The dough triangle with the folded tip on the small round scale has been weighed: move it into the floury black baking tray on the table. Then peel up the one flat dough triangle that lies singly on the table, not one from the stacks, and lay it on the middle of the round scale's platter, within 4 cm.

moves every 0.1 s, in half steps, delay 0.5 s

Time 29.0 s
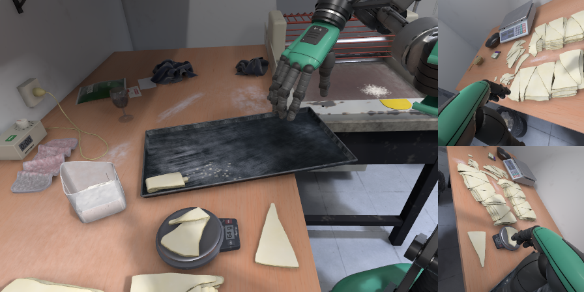C537 R538567369500600500425500433096t515488623i521606624m504606625r487607622l472604602e601544453 L542571259500600500575501566096t515512623i521394624m504394625r487393622l472396602e638544241

hold
R489506496500504500500
R473516488500508500500
R449530479500518500500 L500500500
R426542472500528500500
R413550467500536500500
R409552464501538502500
R411550463501540502500
R416550463501540502500
R418550464501542502500
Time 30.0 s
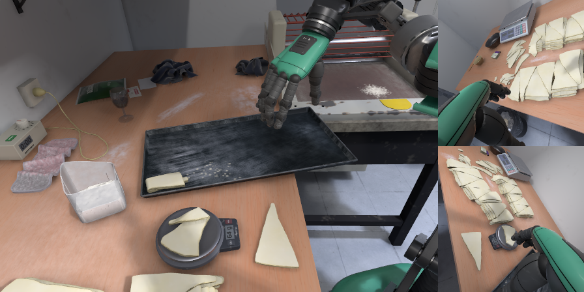C537 R533570367500600500421500438096t515488623i521606624m504606625r487607622l472604602e596542452 L542571259499600499575501566096t515512623i521394624m504394625r487393622l472396602e637544241

R419548466502542504500
R417548467502540504500
R419550466501540502500
R418554464501542502500e429612416
R418556464501542502500
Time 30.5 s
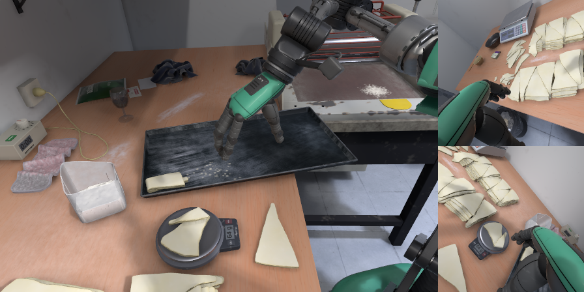C537 R509584357501600500405501470096t515488623i521606624m504606625r487607622l472604602e572540443 L542571259499600499575501566096t515512623i521394624m504394625r487393622l472396602e637544241

R417558463502538504500
R421562465502536504500
R434556470502530504500
R451544478501520502500
R473526488501512502500
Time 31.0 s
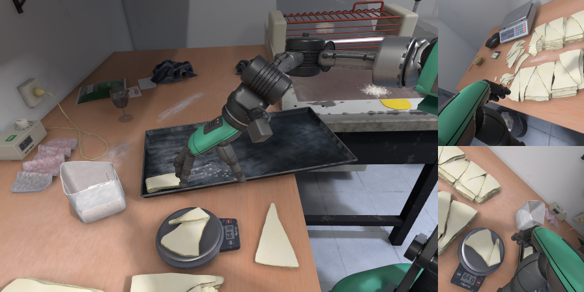C537 R488597349501600500400501506096t515488623i521606624m504606625r487607622l472604602e549565426 L542571259500600499575501566096t515512623i521394624m504394625r487393622l472396602e637544241

R489510496
hold
hold
hold
hold
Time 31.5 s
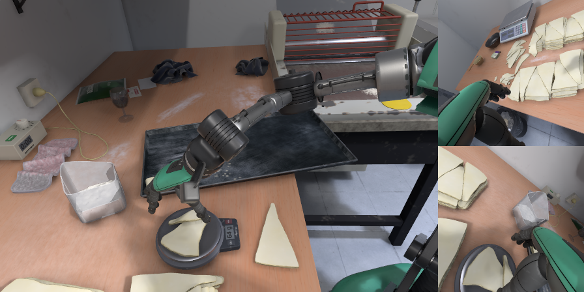C537 R471611342501600500405501530096t515488623i521606624m504606625r487607622l472604602e541579405 L542571259500600500575501566096t515512623i521394624m504394625r487393622l472396602e638544241

R504514498t500503501i500497501m500497500r500497500l500498501
R507530497500498500500t500505501i500495501m500495500r500495500l500497502
R508548494m500495500r500495500
R507554497500498500500t500505500i500495500m500495500r500495500
R505548498500498500500t500503501i500498500m500499500r500496500l500496502
